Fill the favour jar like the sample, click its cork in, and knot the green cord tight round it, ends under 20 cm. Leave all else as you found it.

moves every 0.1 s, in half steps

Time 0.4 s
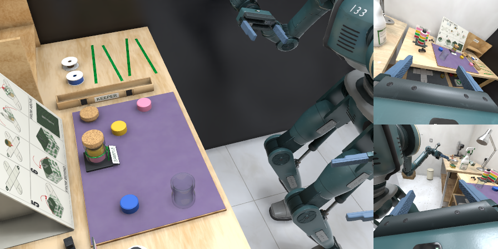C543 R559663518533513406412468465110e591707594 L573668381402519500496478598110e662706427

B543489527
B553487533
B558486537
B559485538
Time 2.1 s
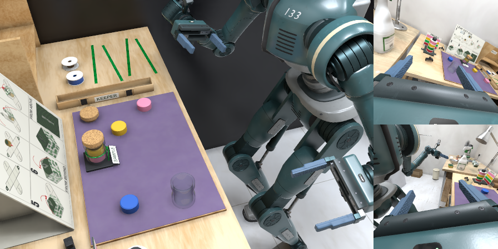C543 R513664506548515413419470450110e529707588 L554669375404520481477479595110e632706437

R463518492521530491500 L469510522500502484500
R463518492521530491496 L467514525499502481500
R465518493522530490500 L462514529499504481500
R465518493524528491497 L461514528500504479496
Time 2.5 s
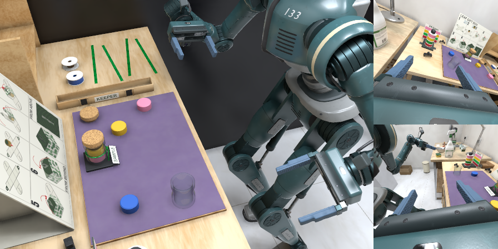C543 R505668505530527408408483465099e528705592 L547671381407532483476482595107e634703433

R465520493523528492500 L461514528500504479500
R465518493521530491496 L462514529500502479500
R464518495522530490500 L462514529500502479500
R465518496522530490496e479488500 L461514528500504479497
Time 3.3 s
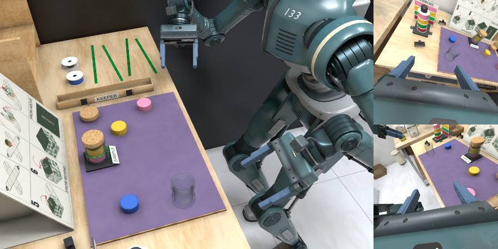C543 R490676503498555416400502504085e519699594 L530677393420559487476489597100e631693413

R466518499523530492500 L462514529499504478500
R467520497523530492496 L462514529500504479500
R467520497522530490500 L461512528500502479500
R468518500522528490497 L462512529500502479496
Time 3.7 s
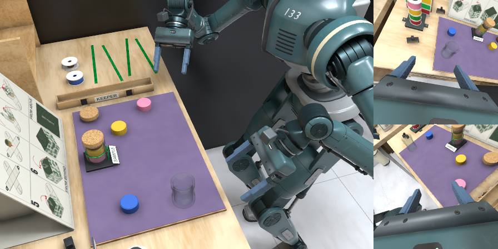C543 R483680502485568428404506527077e512695590 L522680399430570488477493597096e624683399

R467518502523528492500 L462512529500504479500
R468518500523528492496 L462512529501504482500
R472516500521526491500 L466510527500504484500
R475512499518524492500 L471510523500504484500e454436464
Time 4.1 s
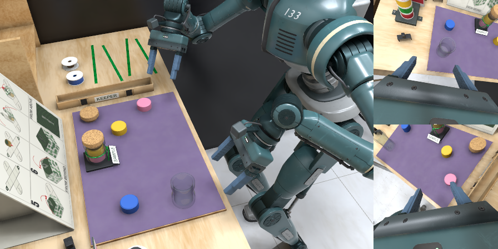C543 R476684502476580445412506546070e506691584 L515683405440579490479497598092e614666387

R477512500516524493496e476476482 L475510520500502484497e442474481
R474514501518526492500e469466489 L474512522502502485500e430514494
R468518503521528491497e465458489 L470512524502502485500e424534505
R468516503524528491500e464456482 L474508522501504487500
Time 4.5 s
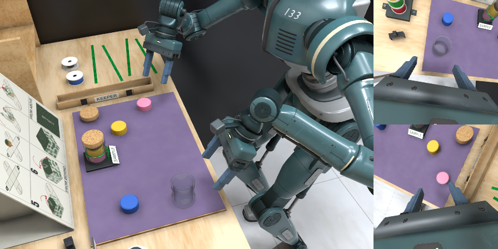C543 R470687502472588461422503563063e500685581 L509685409450586490479499598089e600666384

R476514502518524492500e472462484 L481504517500504488500
R488506500509514496500 L491504508
hold
R500500500
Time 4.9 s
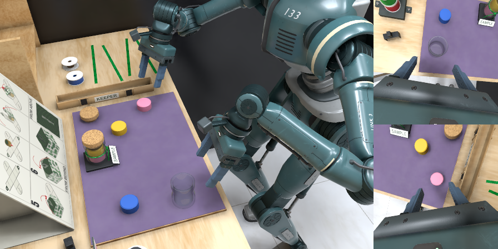C543 R467689502472592472430500571063e496680579 L506686411454588491481500598089e593669386

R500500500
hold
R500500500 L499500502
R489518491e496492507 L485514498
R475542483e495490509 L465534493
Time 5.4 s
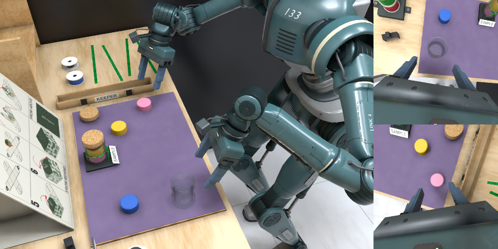C543 R466691501472592472430500571063e496679579 L505688411454588491481500598089e592670386

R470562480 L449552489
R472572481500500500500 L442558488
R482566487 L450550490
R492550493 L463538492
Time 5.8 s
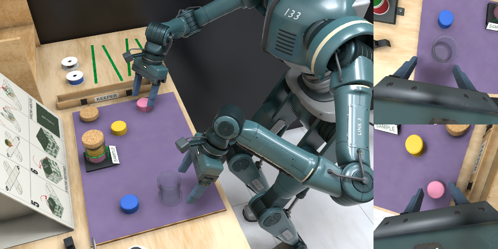C543 R461705498472592472430500571063e497681579 L494699408454588491481500598089e586676389

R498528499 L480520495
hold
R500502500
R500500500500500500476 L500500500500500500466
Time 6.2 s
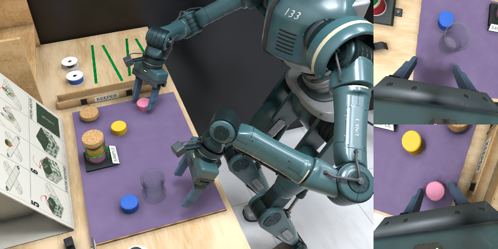C543 R461708498472592472430500571063e498683580 L492700408454588491481500598089e584677390

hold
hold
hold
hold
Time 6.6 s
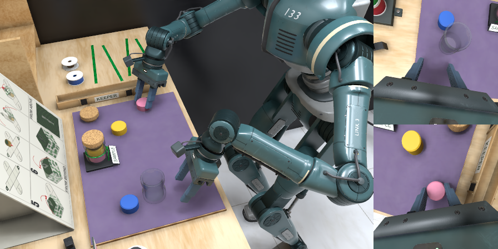C543 R461708498472592472430500571042e498683580 L492701408454588491481500598056e584677390

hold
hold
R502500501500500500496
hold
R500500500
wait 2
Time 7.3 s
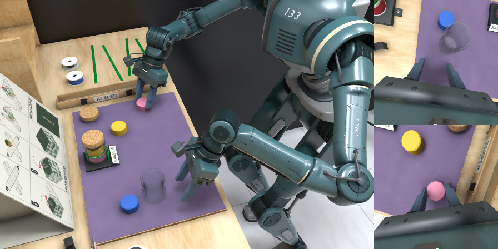C543 R461708498472592472430500571042e498683580 L492701408454588491481500598055e584677390

L500500504500506500535
L497500510500514500500
L495500513499522497500
L495498513499524497500
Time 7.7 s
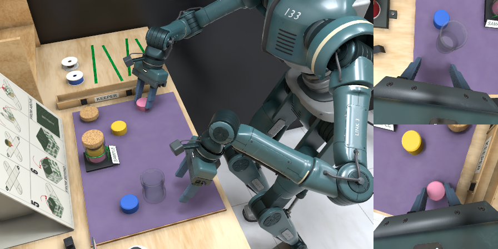C543 R461708498472592472430500571042e498683580 L491701410454589495490500600075e584677390

L495498513501522498500
L494498510500518500500
L483500509500512500500
L469500505
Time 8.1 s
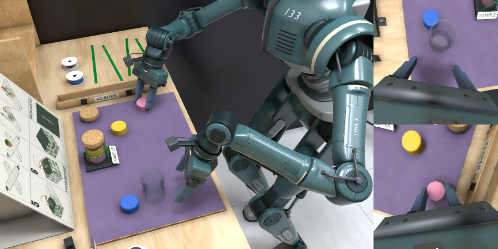C543 R461708498472592472430500571042e498683580 L489700412454589501504500600090e582677390

L458500501
L453500501
L451500502
L452500503
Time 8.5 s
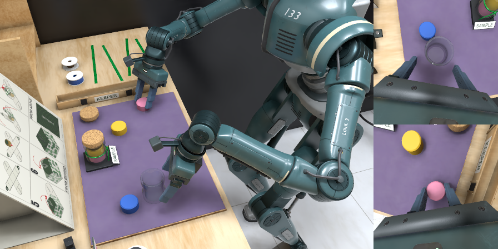C543 R461708498472592472430500571042e498683580 L480700412454589502504500600090e573678394

L460500502
L469500501
L483500502
L493500500
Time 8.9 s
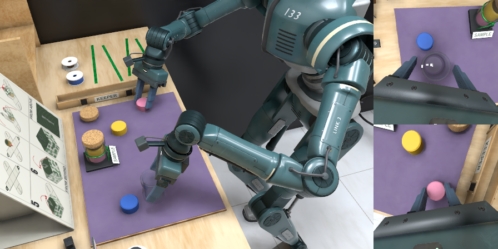C543 R461708498472592472430500571042e498683580 L473700413454589502504500600090e567678396

hold
L501500498500500500465
hold
hold
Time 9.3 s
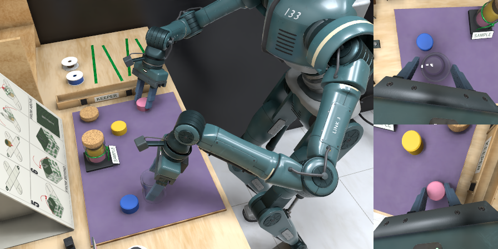C543 R461708498472592472430500571042e498683580 L473700413454589502504500600075e567678396

hold
hold
hold
hold
hold
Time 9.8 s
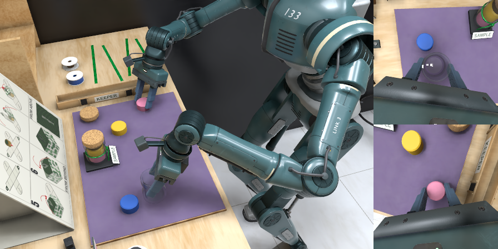C543 R461708498472592472430500571042e498683580 L473700412454589502504500600059e567678396

L506480513
L513462530500502500500
L508466558500506500500
L502486582500510500500
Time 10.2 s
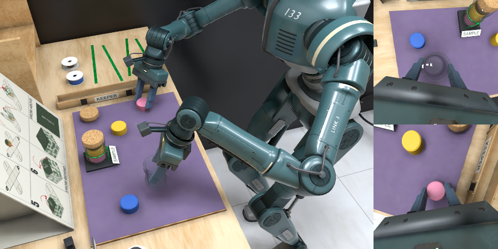C543 R461708498472592472430500571042e498683580 L475695421455589503506500600059e565677396

L496496595500512500500
L497498597500514500500
L499500598501514498500
L498498596500512500500
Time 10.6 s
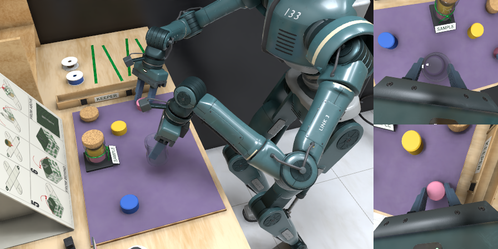C543 R461708498472592472430500571042e498683580 L474695441455589507516500599059e558679402

L496498595502512501500e462514543
L497502593502512501500
L500510585500512500500
L499516571500510500500
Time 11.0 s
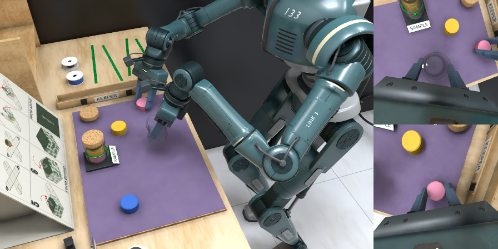C543 R461708498472592472430500571042e498683580 L474696460456589511524500597059e550682411

L499524546
L501528519500502500500
L501520503
hold
